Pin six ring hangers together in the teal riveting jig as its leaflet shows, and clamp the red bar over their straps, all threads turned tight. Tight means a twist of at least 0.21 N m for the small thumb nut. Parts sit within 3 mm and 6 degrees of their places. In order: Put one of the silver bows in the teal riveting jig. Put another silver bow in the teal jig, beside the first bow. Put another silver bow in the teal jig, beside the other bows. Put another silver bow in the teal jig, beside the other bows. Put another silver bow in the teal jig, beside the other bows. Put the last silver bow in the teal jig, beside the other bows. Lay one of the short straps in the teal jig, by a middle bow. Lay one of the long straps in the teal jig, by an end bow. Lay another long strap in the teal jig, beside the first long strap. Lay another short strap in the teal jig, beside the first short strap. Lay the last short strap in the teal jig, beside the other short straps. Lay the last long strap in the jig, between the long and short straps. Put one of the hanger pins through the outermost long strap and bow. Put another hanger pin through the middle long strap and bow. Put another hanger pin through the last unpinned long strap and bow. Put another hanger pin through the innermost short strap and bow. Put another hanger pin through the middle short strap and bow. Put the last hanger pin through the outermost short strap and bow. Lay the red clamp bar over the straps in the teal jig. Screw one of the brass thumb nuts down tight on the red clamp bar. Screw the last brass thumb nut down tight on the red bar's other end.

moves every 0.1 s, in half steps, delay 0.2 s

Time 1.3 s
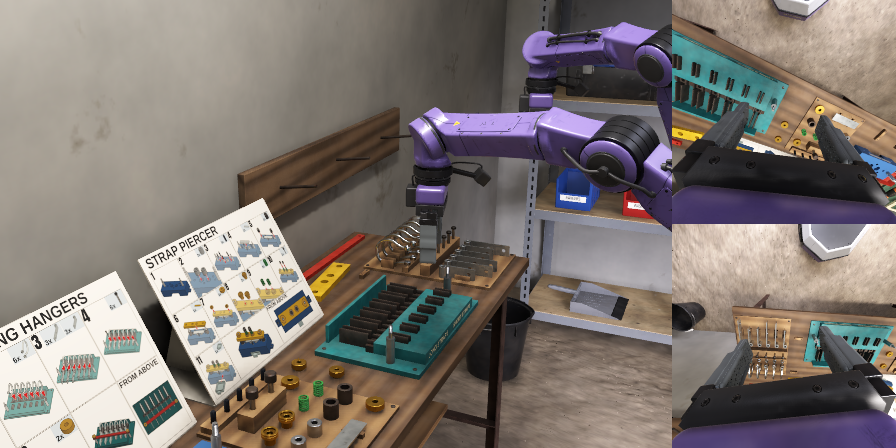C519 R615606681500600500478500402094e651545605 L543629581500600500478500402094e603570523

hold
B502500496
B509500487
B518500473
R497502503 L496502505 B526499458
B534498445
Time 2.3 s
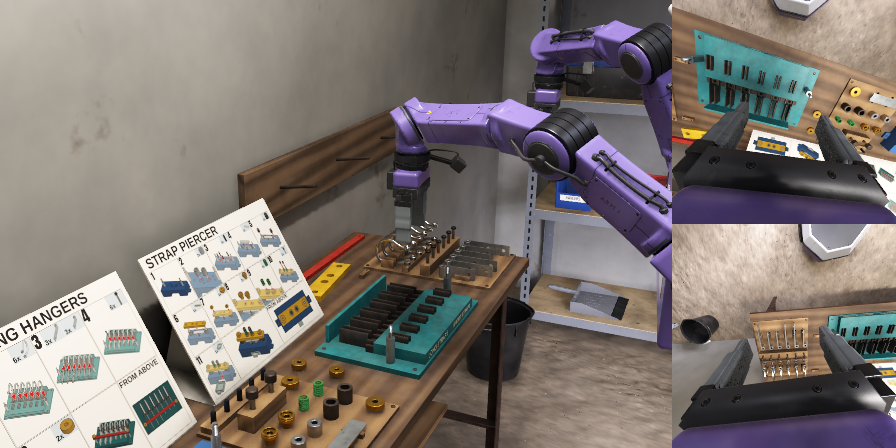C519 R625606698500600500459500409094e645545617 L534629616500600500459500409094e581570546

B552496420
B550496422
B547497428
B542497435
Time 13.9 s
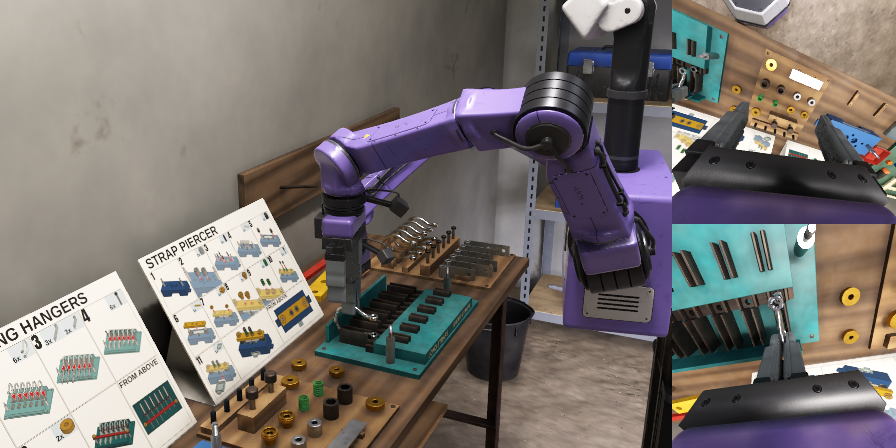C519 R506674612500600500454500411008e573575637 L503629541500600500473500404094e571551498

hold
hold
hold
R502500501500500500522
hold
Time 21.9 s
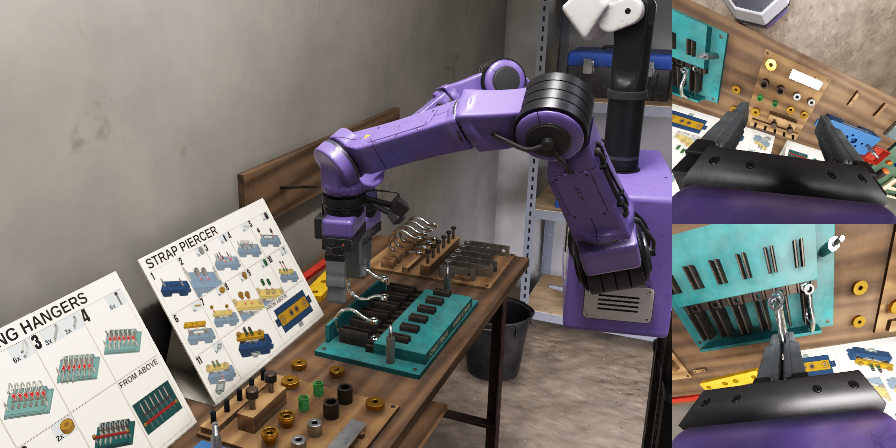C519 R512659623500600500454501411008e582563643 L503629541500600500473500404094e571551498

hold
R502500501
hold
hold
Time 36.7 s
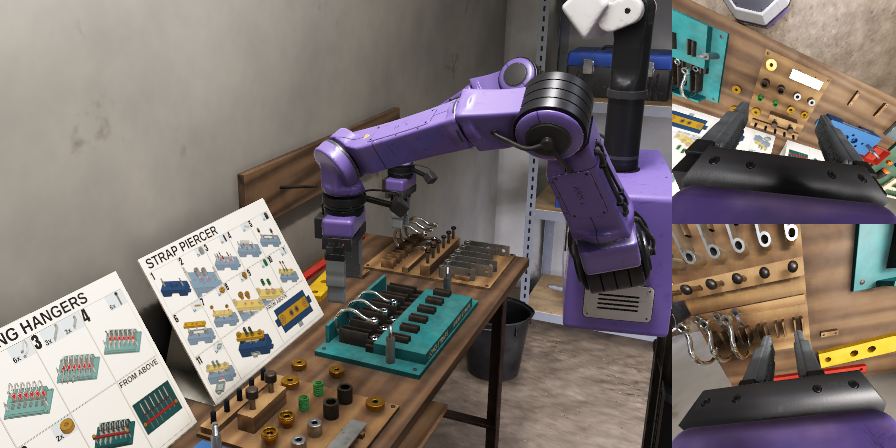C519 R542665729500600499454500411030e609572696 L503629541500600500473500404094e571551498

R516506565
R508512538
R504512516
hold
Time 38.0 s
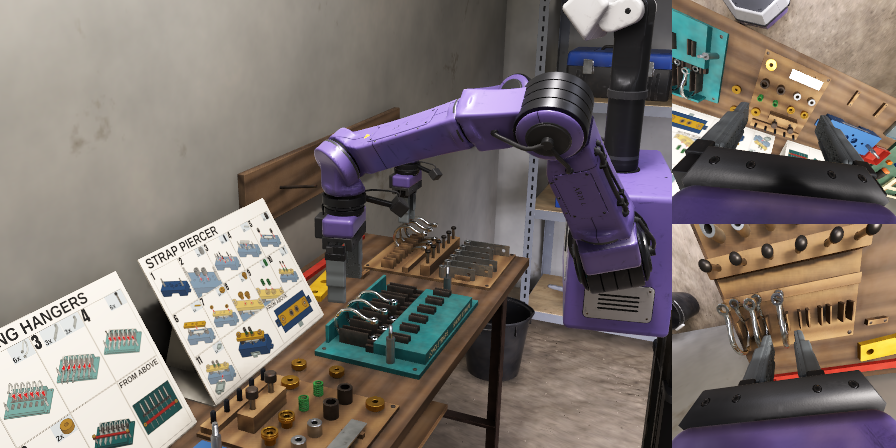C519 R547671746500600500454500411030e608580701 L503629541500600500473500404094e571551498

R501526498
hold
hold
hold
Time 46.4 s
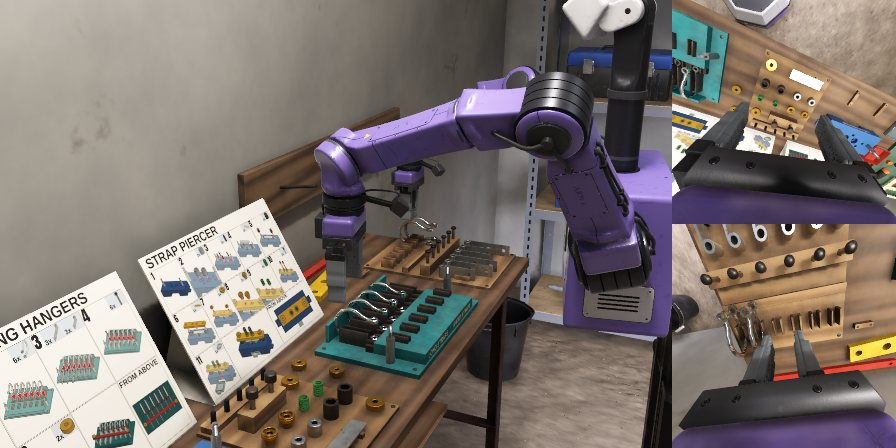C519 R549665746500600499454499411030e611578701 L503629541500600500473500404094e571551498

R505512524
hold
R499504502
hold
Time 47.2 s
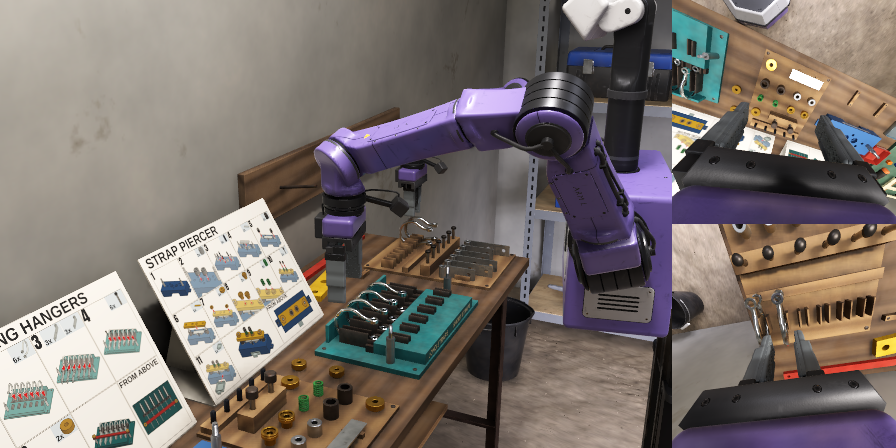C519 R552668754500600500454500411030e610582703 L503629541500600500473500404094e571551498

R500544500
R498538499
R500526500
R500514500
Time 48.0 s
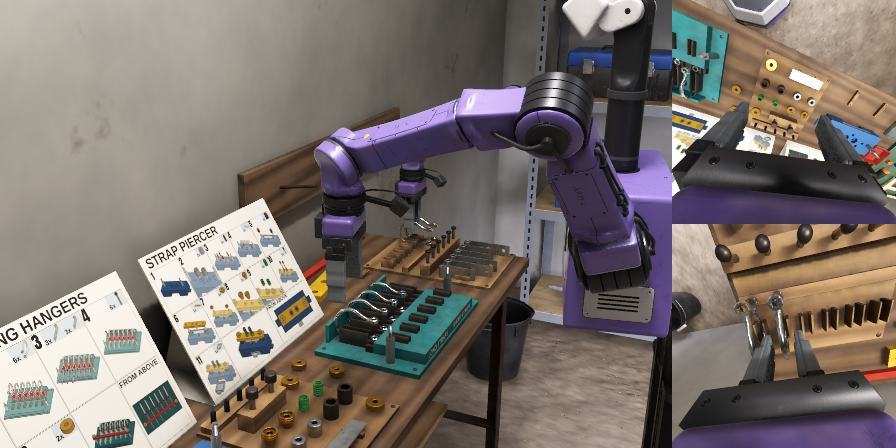C519 R551676754500600500454500411030e608586704 L503629541500600500473500404094e571551498

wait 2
R500496500
R500476500500500500497
R500450500
R500420500
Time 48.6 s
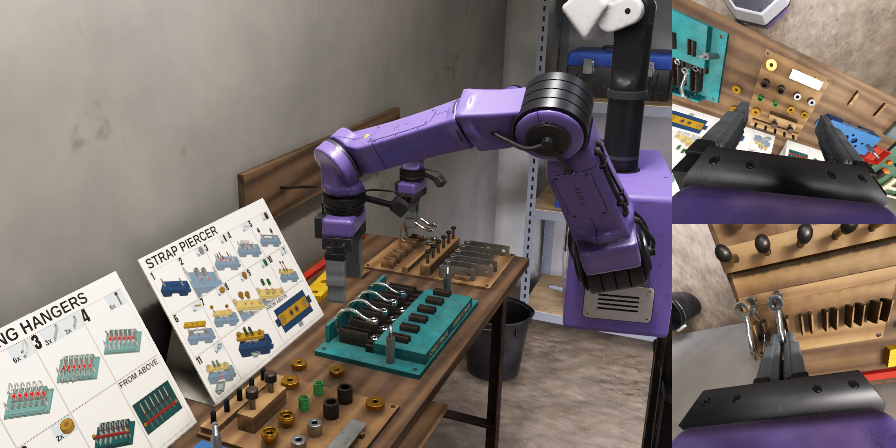C519 R551676754500600500454500411008e608586703 L503629541500600500473500404094e571551498

R500402494
R495392476e528446483
R489398451
R481426417
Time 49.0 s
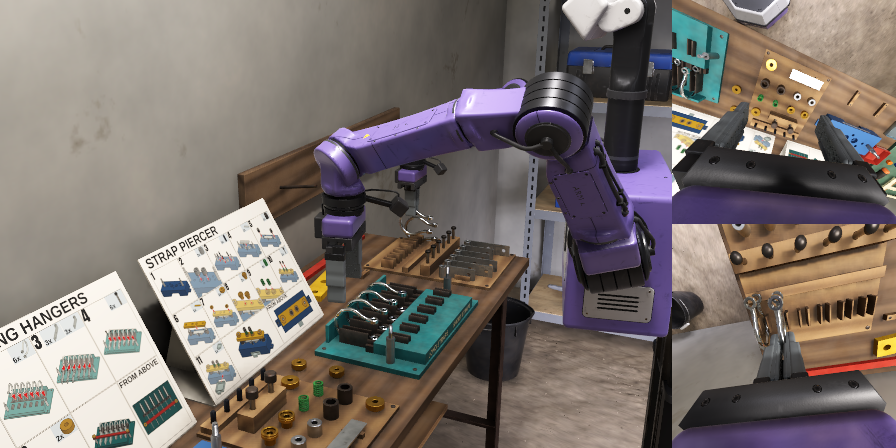C519 R551664754500600500454500411008e611579702 L503629541500600500473500404094e571551498

R476458389
R471484371
R471494364
R470498362e496452457
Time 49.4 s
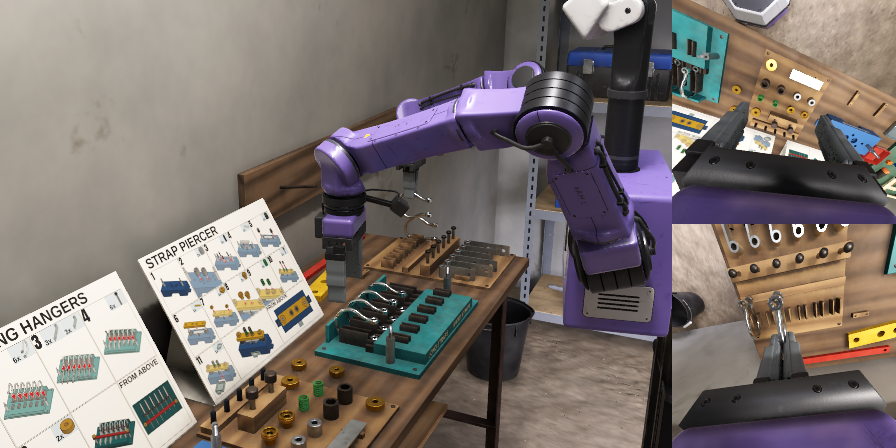C519 R548652741500600500454500411008e614568696 L503629541500600500473500404094e571551498

R470500362
R470500362
R470500362
R468500361
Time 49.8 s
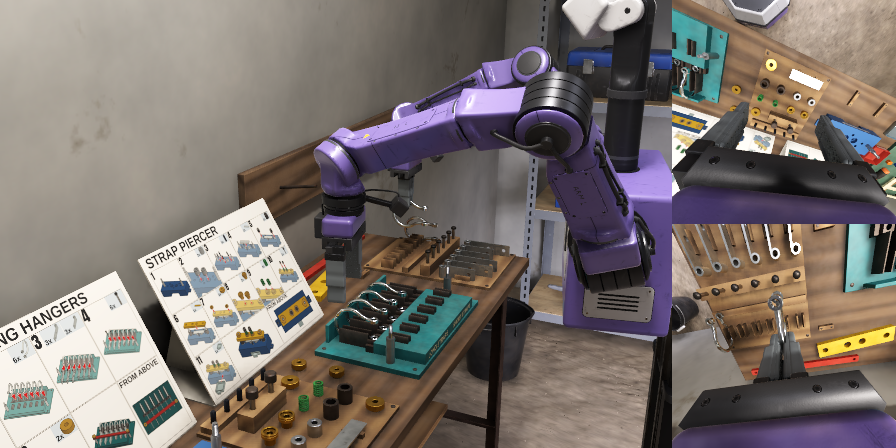C519 R543651718500600500454500411008e613560688 L503629541500600500473500404094e571550498

R470500362e476472447
R470500362e474478446
R470500362e472480446
R469500364
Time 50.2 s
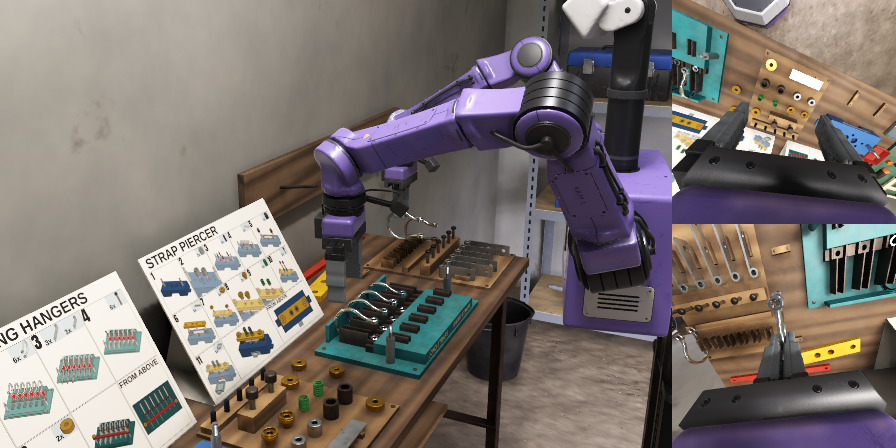C519 R538652695500600500454501411008e609555679 L503629541500600500473500404094e571551498

R469500364
R471506366
R472514375
R480532405
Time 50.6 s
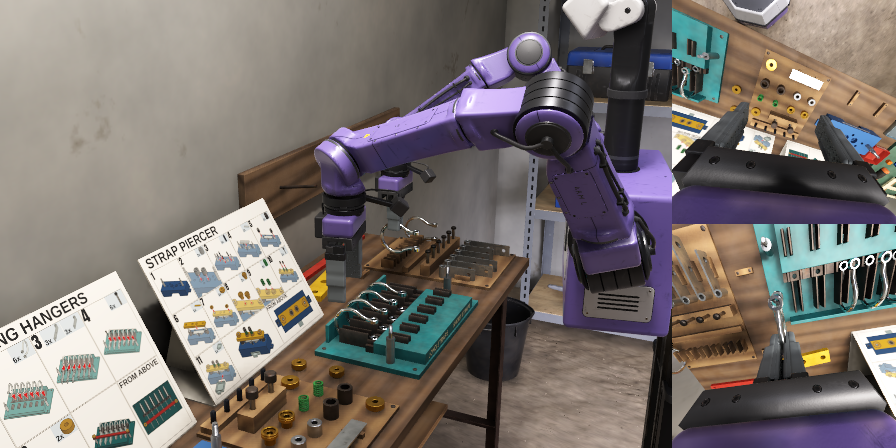C519 R533652672500600500454501411008e603552668 L503629541500600500473500404094e571550498

R487548438
R494550471
R498542491
R501524498
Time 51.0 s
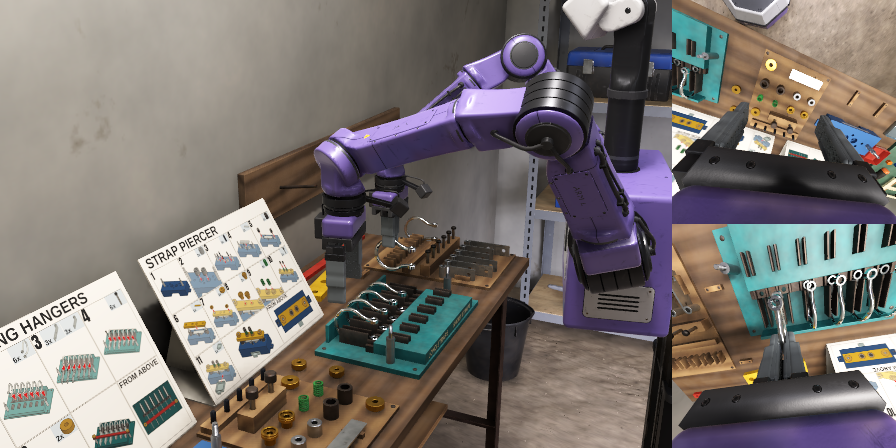C519 R529657657501600500454501411008e596553661 L503629541500600500473500404094e571551498

R500510500
hold
hold
hold
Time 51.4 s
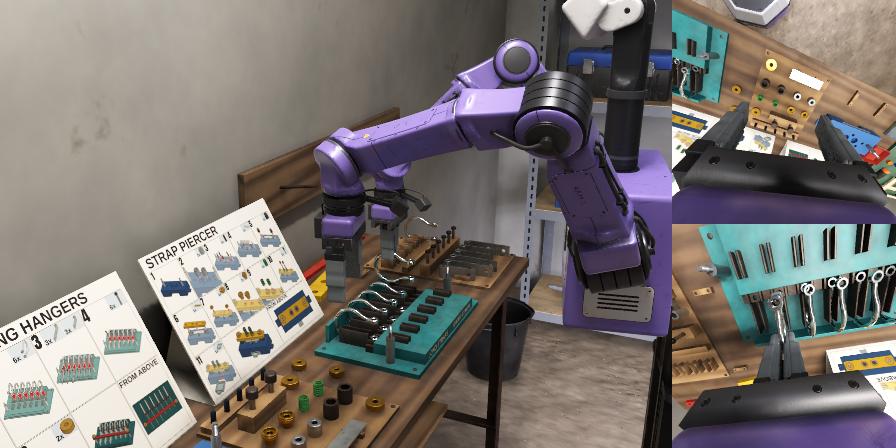C519 R529661656500600500454500411008e595554661 L503629541500600500473500404094e571551498

R500514500
R500528500
R500536500
R500534500
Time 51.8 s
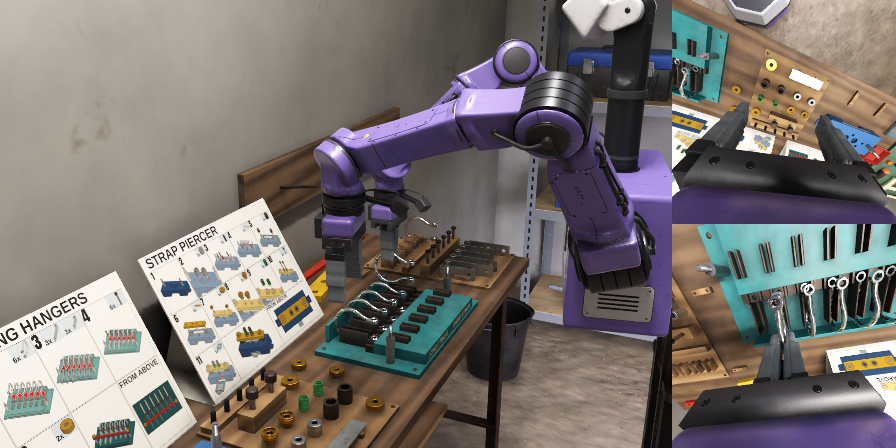C519 R529663656500600500454500411008e594555661 L503629541500600500473500404094e571551498

R500528500e488512507
R502526501
R502522501
R502524501
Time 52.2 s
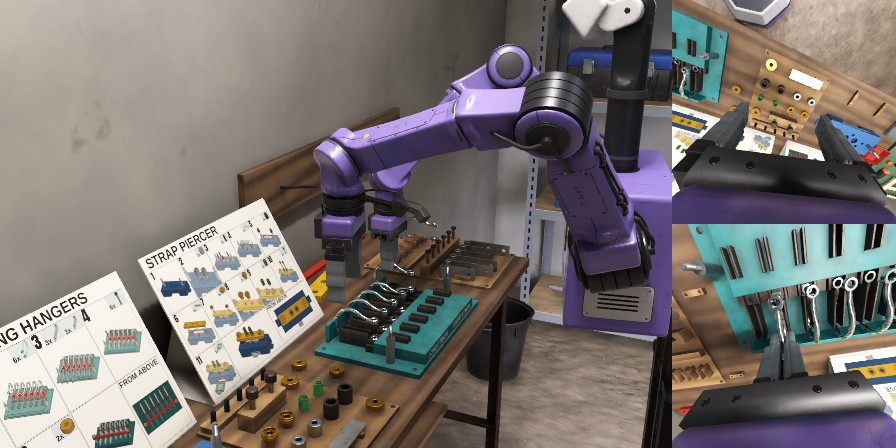C519 R529669656500600500454500411008e591557662 L503629541500600500473500404094e571550498

R500522500
R500522500
R500520500
R500518500
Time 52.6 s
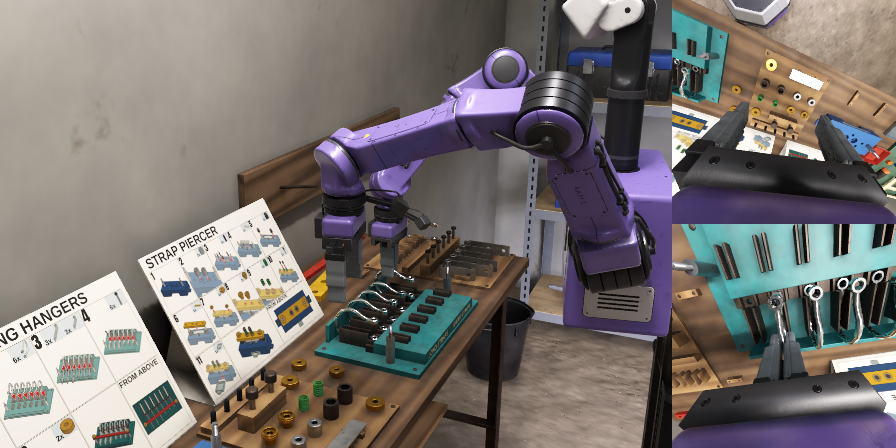C519 R529673656500600500454500411008e589559662 L503629541500600500473500404094e571550498

R500512500
hold
hold
hold
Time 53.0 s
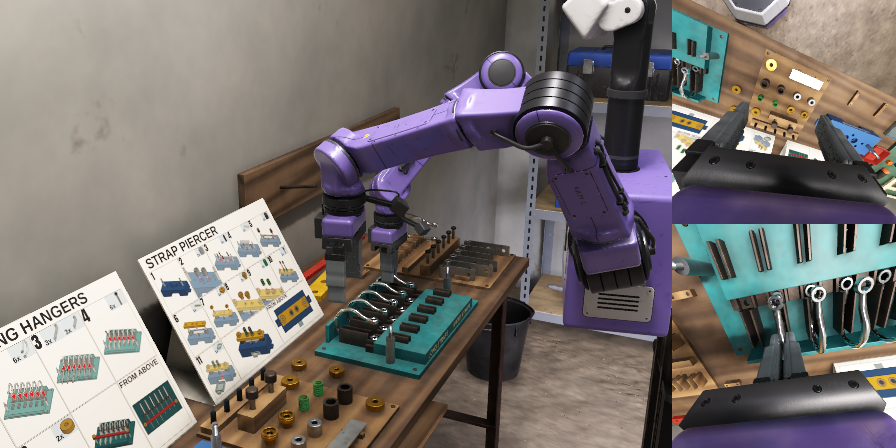C519 R529675656500600500454500411008e588560662 L503629541500600500473500404094e571550498

R500500500500500500522
hold
hold
hold
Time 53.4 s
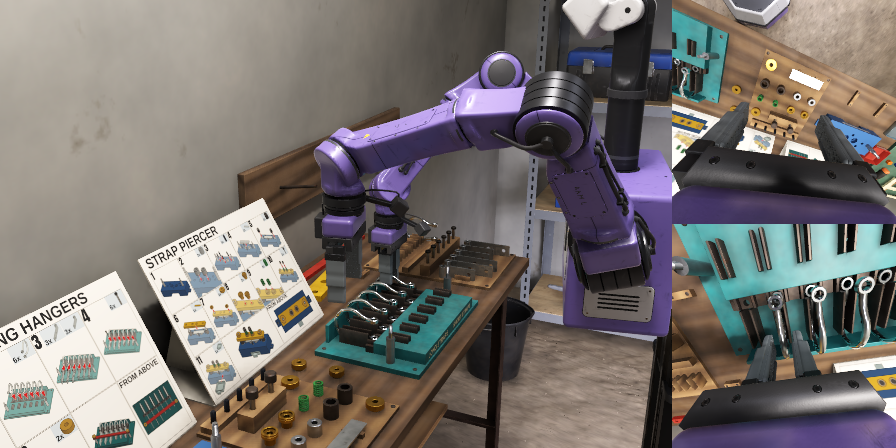C519 R529675656500600500454500411030e588561662 L503629541500600500473500404094e571550498

R502496501
R501476502
R503454509
R510444538
R520448573
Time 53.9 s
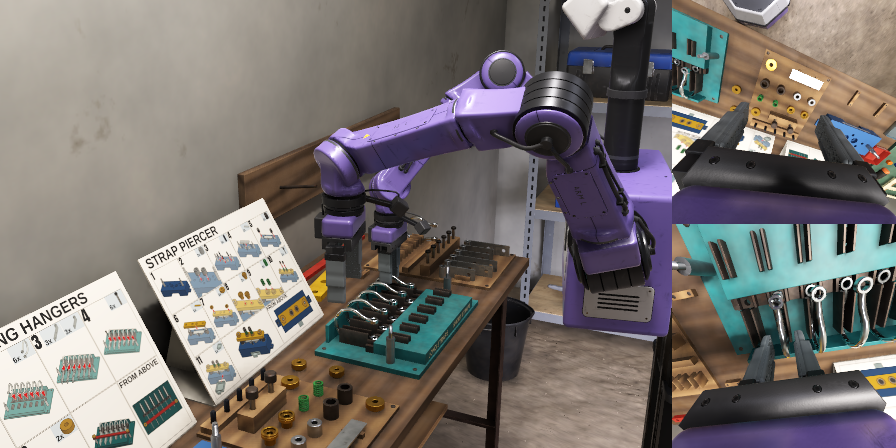C519 R529672657500600500454500411030e589559662 L503629541500600500473500404094e571550498

R527466606
R532484626e547502568
R534496633500500500500e544510571
R533500635e542516571
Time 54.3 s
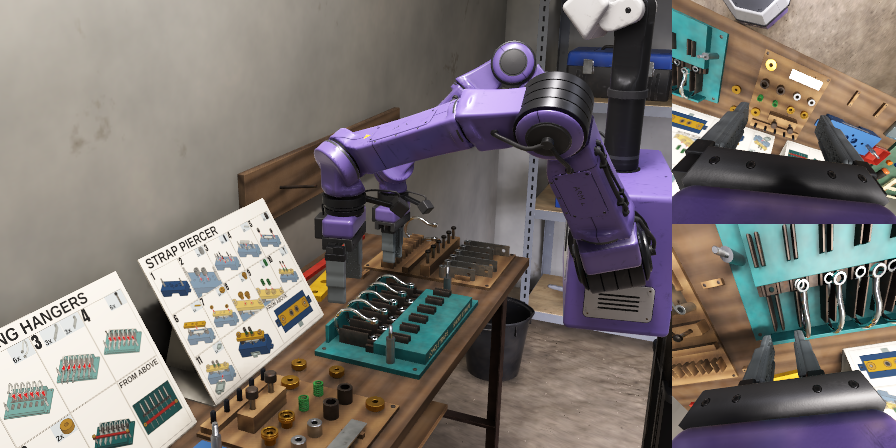C519 R533665671500600500454500411030e597556670 L503629541500600500473500404094e571550498

R534500633e539518566
R536500634
R535500635
R535500635
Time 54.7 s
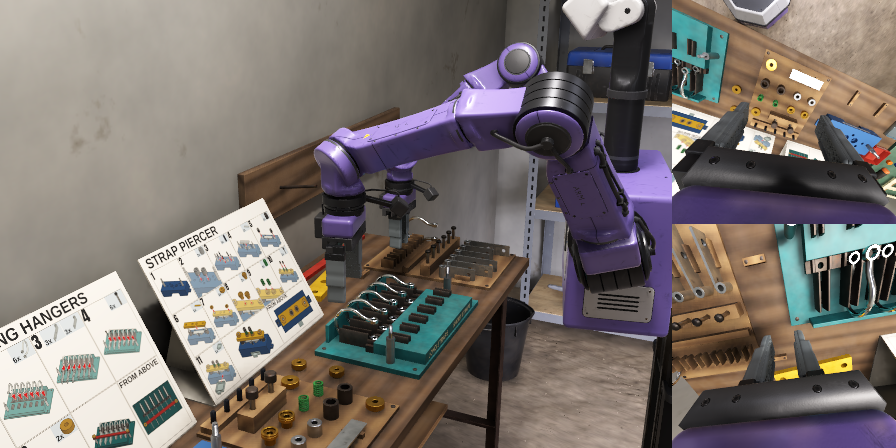C519 R538665694500600499454499411030e604559682 L503629541500600500473500404094e571551498

R533500635
R534500633
R534500633e527542552
R536500634
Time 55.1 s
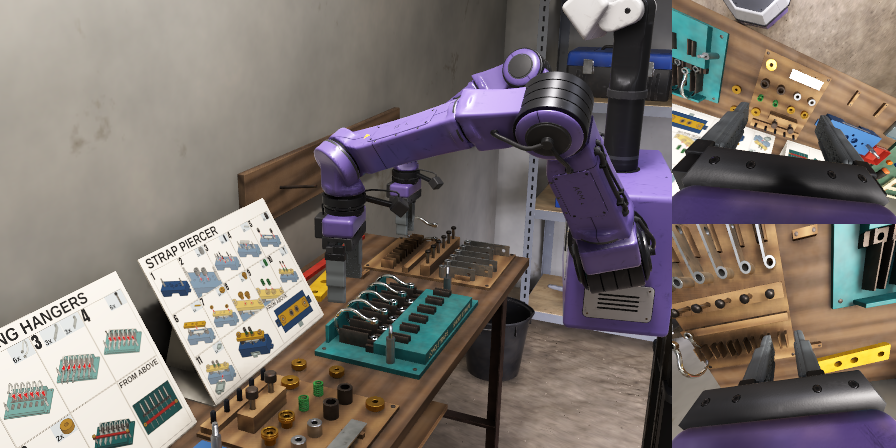C519 R544665717500600499454499411030e609564691 L503629541500600500473500404094e571551498

R533500635
R533500635
R534502631
R532500626
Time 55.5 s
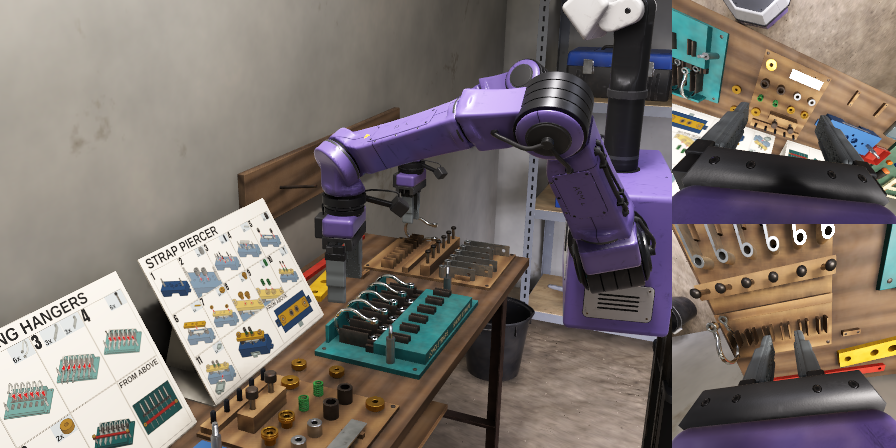C519 R550665739500600499454499411030e613573699 L503629541500600500473500404094e571551498

R528500610
R523502592
R515508563
R508512536
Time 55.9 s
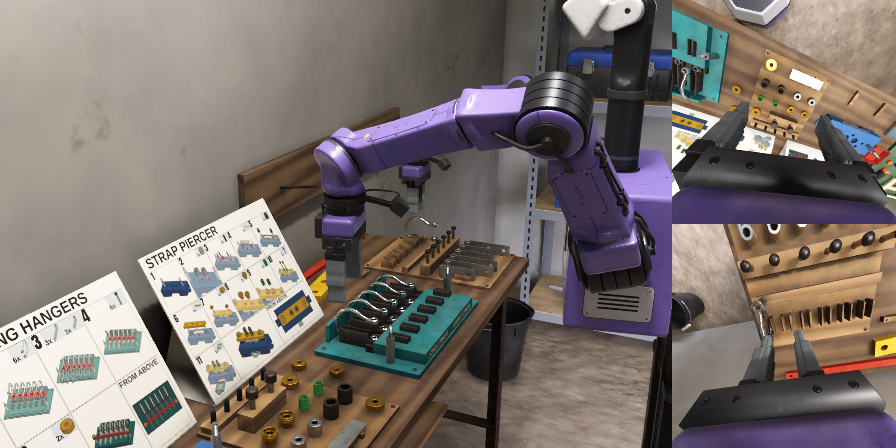C519 R555665759500600499454499411030e612582704 L503629541500600500473500404094e571551498

R502512515
hold
hold
hold
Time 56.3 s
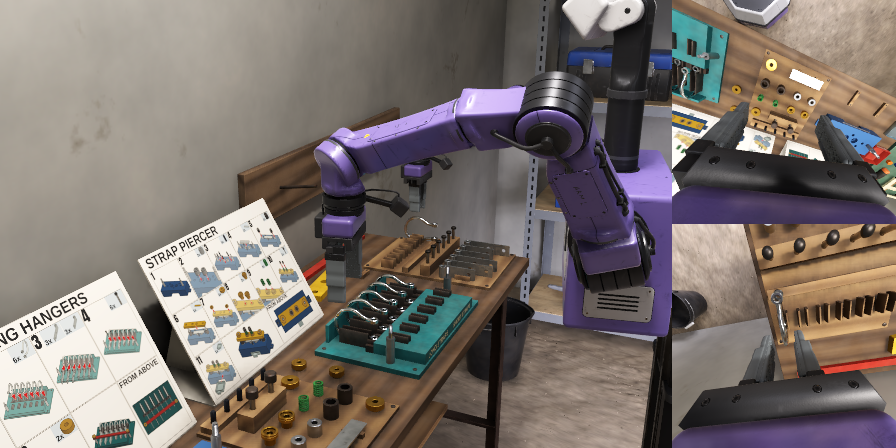C519 R556667763500600500454500411030e610586705 L503629541500600500473500404094e571551498

R500514500
R500528500
R500542500
R498542499
R500536500
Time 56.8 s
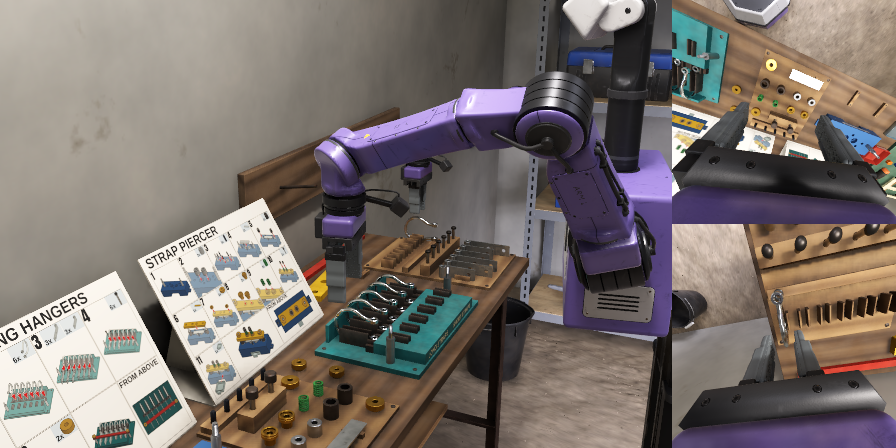C519 R556670763500600500454500411030e609588705 L503629541500600500473500404094e571551498

R500524500
R500514500
hold
hold
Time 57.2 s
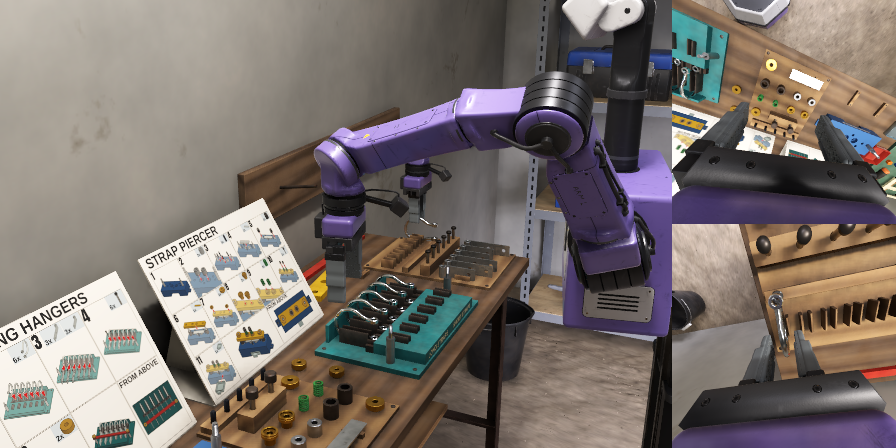C519 R556676763500600500454500411030e608591705 L503629541500600500473500404094e571551498

R500500500500500500476
hold
hold
hold
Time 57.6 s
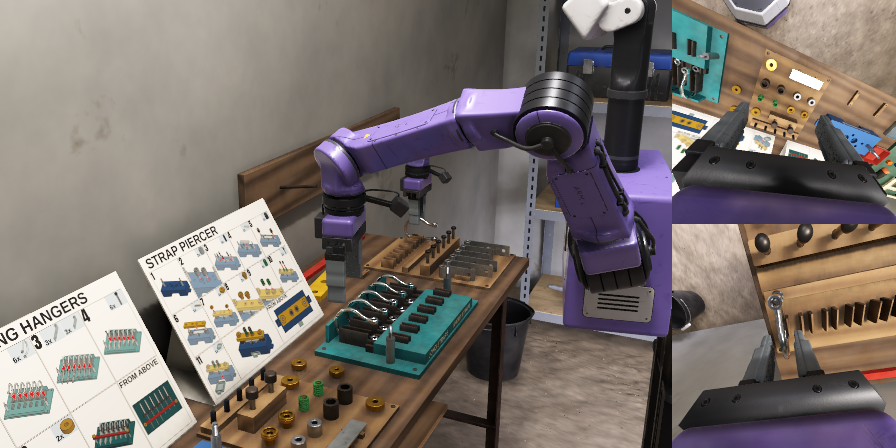C519 R556676763500600500454500411010e608591705 L503629541500600500473500404094e571551498

R500496500
R500476500500500500497
R500452500
R500422500
R500402494e523458494
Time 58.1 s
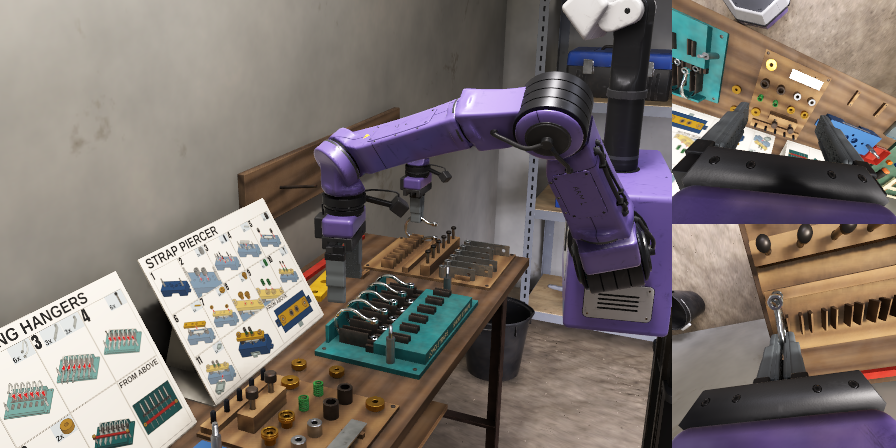C519 R556674764500600500454500411008e609589705 L503629541500600500473500404094e571551498

R496392478
R491396453
R484424420
R478456391
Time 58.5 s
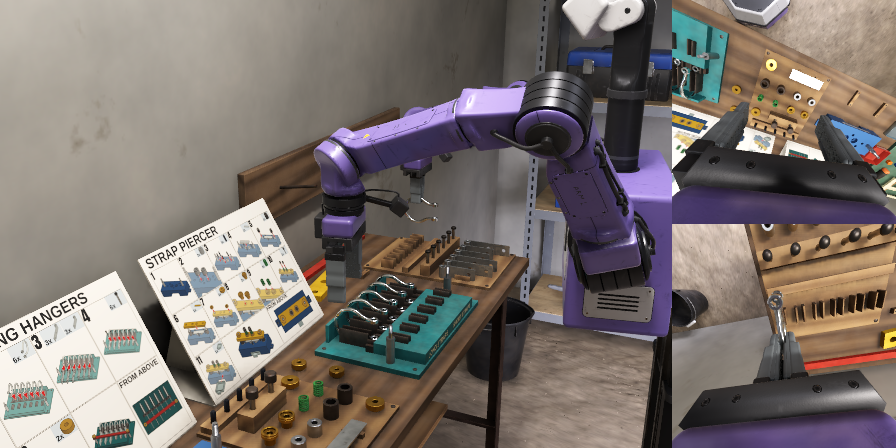C519 R555657761499600500454500411008e613581703 L503629541500600500473500404094e571551498

R473482373
R472494367
R471498364e506446460
R471500364e502452459
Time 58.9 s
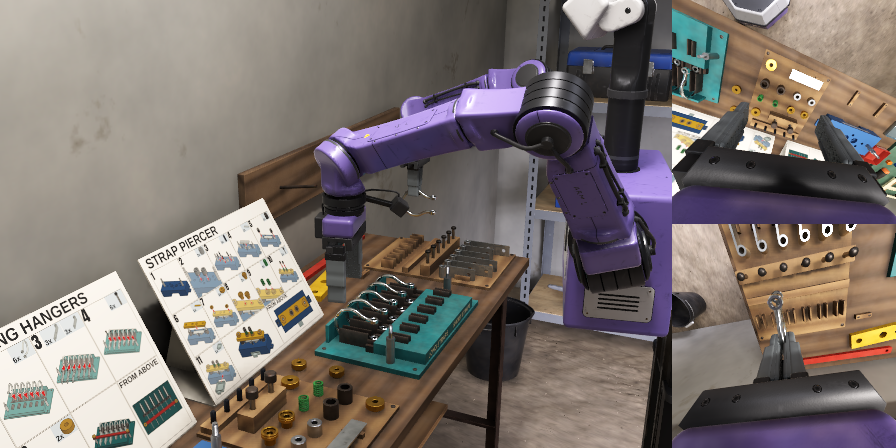C519 R551651742500600500454500411008e617568697 L503629541500600500473500404094e571551498

R472500362e495456459
R472500362e488458455
R472500362e483462451
R469502364e477466450
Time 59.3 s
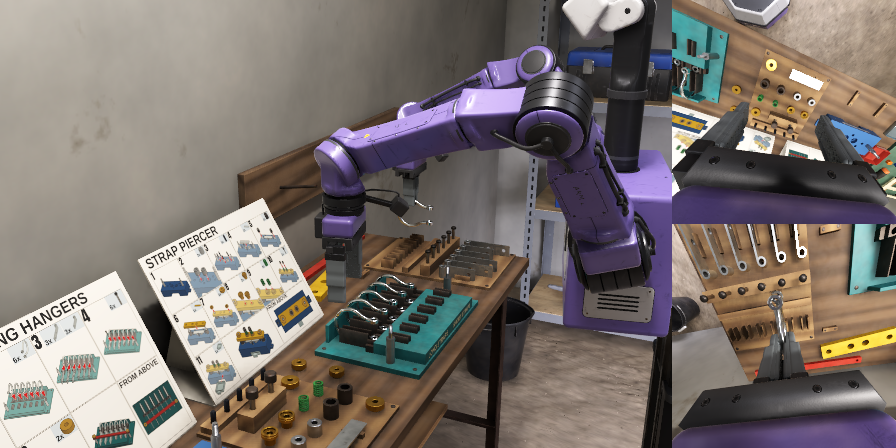C519 R546651720500600500454500411008e616560690 L503629541500600500473500404094e571550498

R469500364e475470449
R471500364
R471500364
R471500366
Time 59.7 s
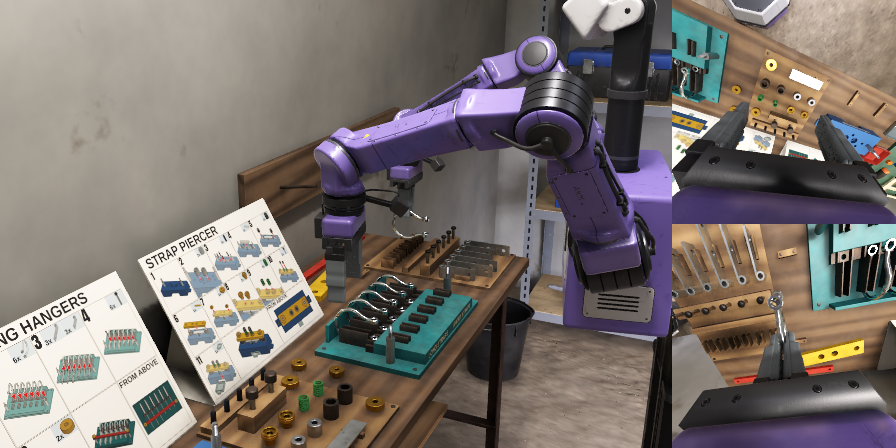C519 R541652697500600500454500411008e612555681 L503629541500600500473500404094e571551498

R472506369
R475514378
R482534407e463502464
R488550440e461512482
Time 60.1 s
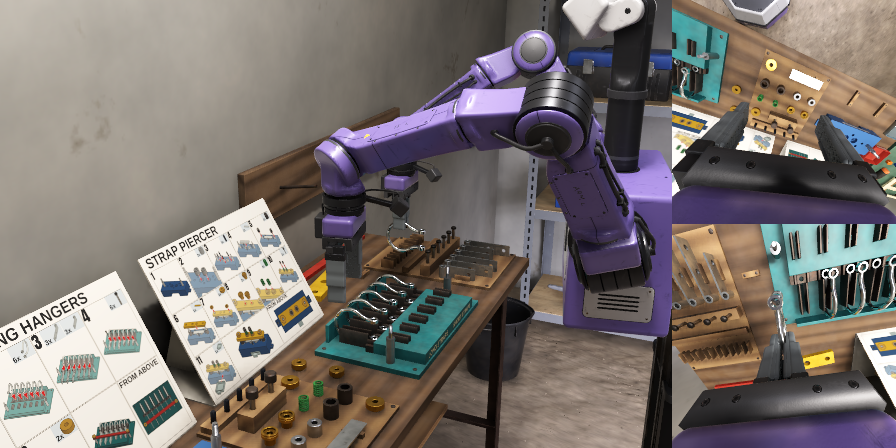C519 R536652675500600500454500411008e606551671 L503629541500600500473500404094e571551498

R493552473
R497540491
R499522498
hold
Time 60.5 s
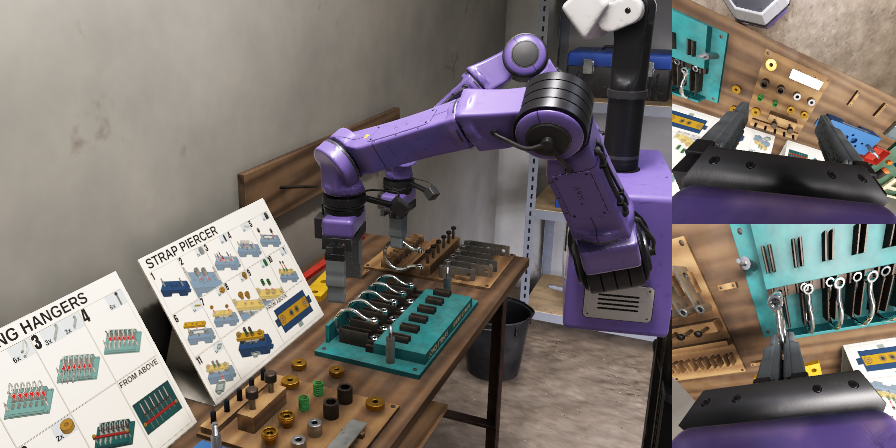C519 R535660667500600500454500411008e601553668 L503629541500600500473500404094e571550498

hold
hold
hold
R501514502
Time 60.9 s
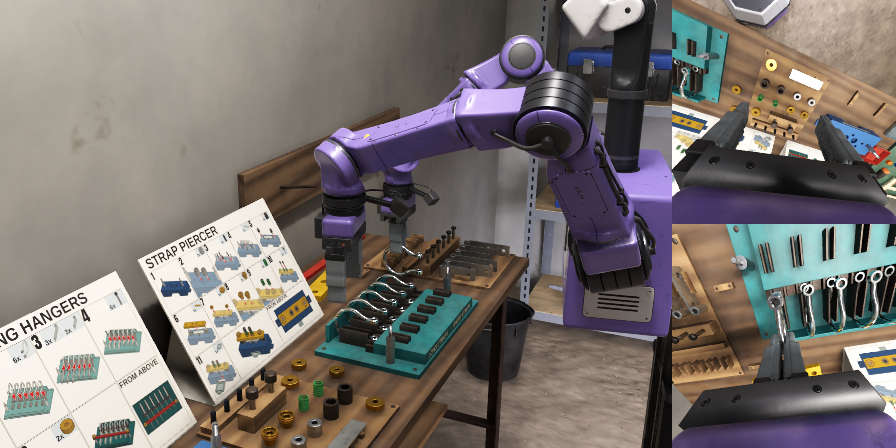C519 R535661667500600500454500411008e600554668 L503629541500600500473500404094e571550498

R501528502
R501536502
R500534500
R500528500
R500524500
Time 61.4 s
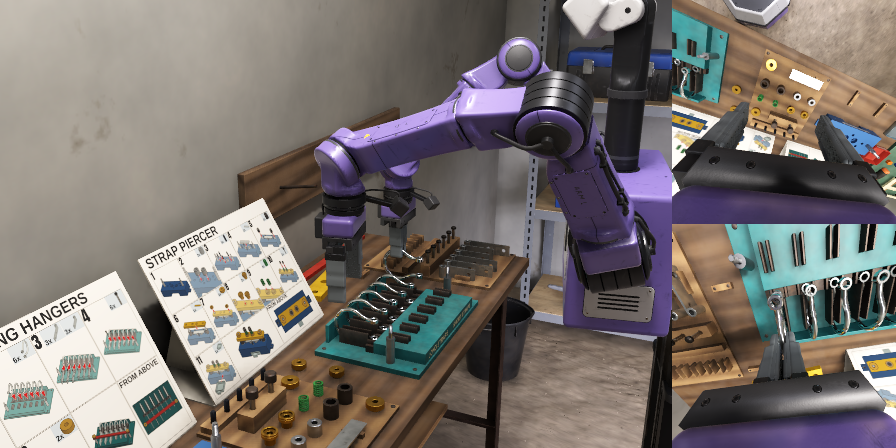C519 R535666668500600500454500411008e597555669 L503629541500600500473500404094e571550498

R500524500
R500522500
R500524500
R500522500
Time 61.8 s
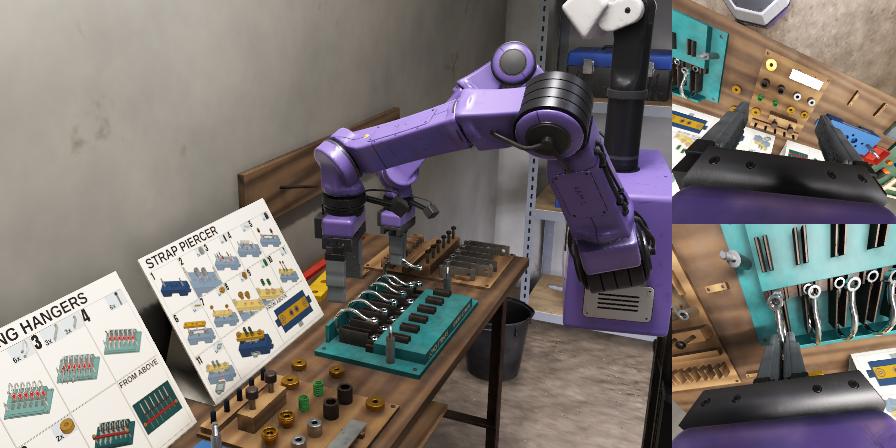C519 R535670668500600500454500411008e595557669 L503629541500600500473500404094e571550498

R500520500
R500518500
hold
hold
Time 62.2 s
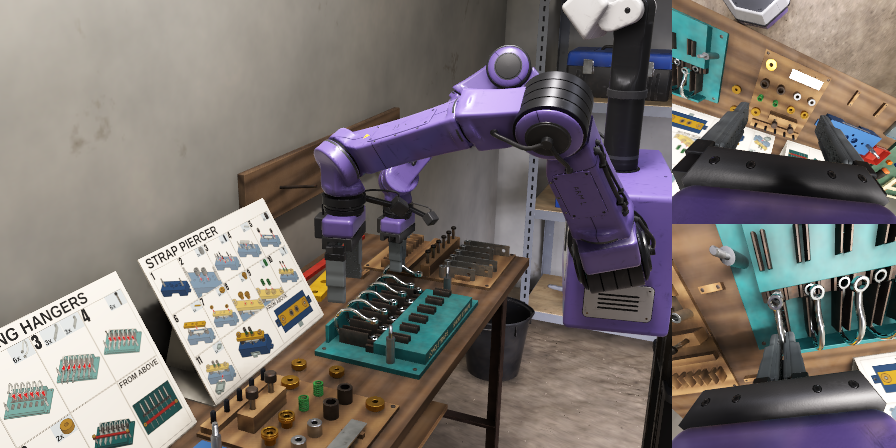C519 R535674668500600500454500411008e593559669 L503629541500600500473500404094e571550498

R500500500
hold
hold
R500500500500500500522
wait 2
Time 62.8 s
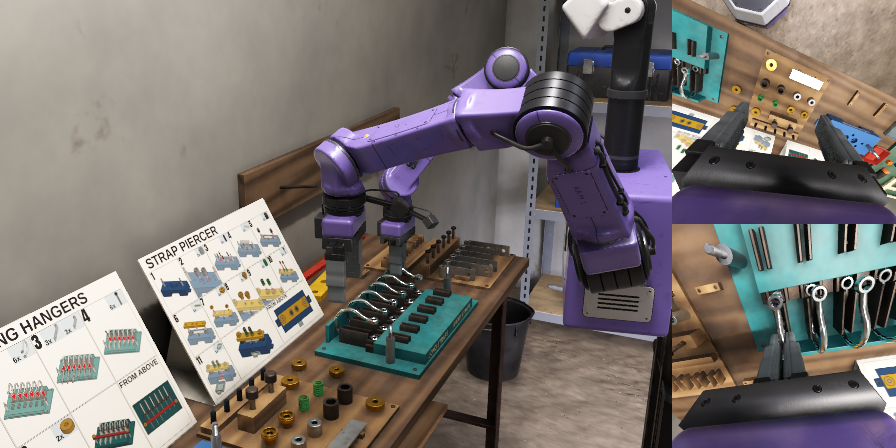C519 R535675668500600500454500411008e593559669 L503629541500600500473500404094e571550498

hold
R502488501
R502468501
R517452511500500500496
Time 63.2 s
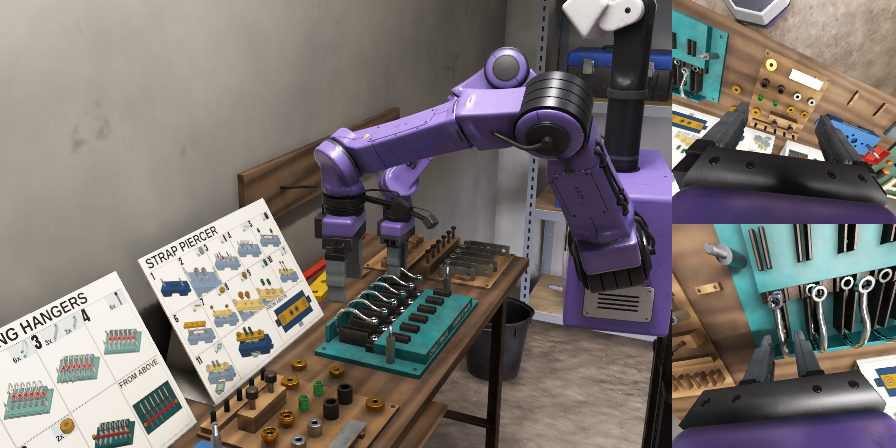C519 R535675668500600500454500411030e593559669 L503629541500600500473500404094e571550498

R541444531
R566454551e576466531
R587472565e584472539
R599490573e584480541
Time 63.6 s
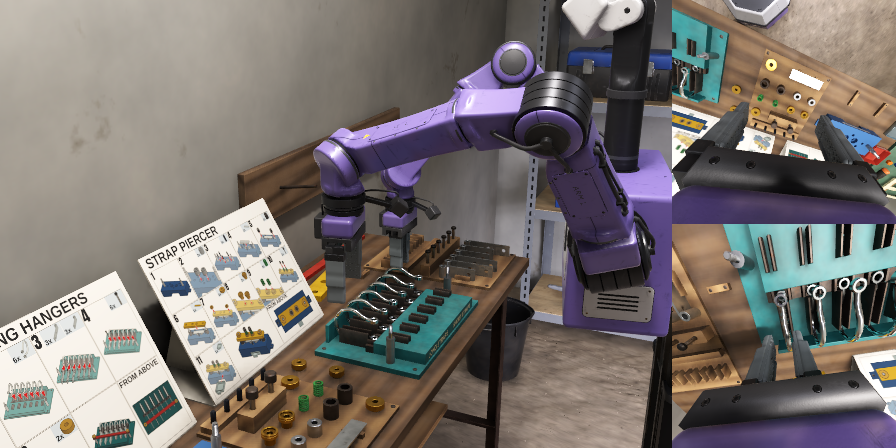C519 R538668670500600500454500411026e601554671 L503629541500600500473500404094e571551498

R603500576e582484539
R604502579e584488535
R604502579e585490531
R599508575e576496526
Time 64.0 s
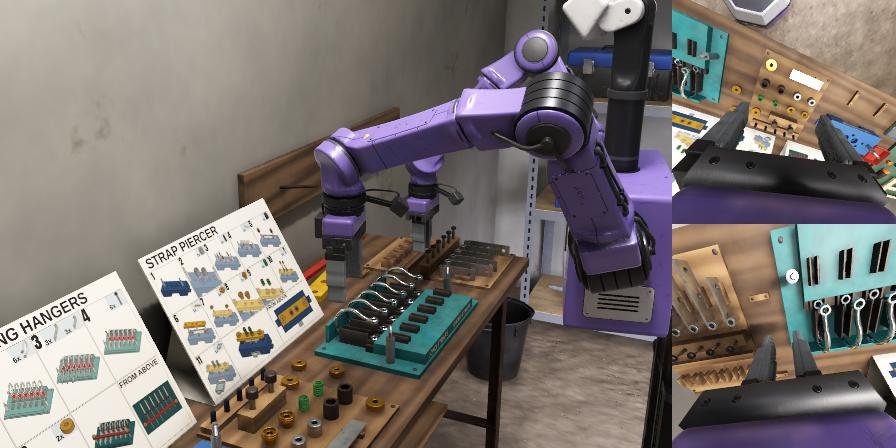C519 R554665683499600500454499411026e616551678 L503629541500600500473500404094e571551498

R592524569e559504526
R572542553e528512525
R544558534e495518526
R520556516e473518519
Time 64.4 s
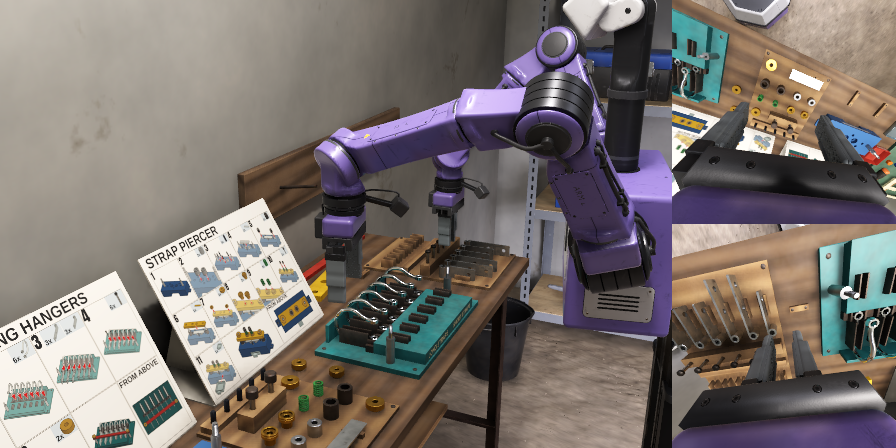C519 R570667695499600499454499411026e627551683 L503629541500600500473500404094e571551498

R507546506e469516514
R502528501e479510506
R500514500
hold
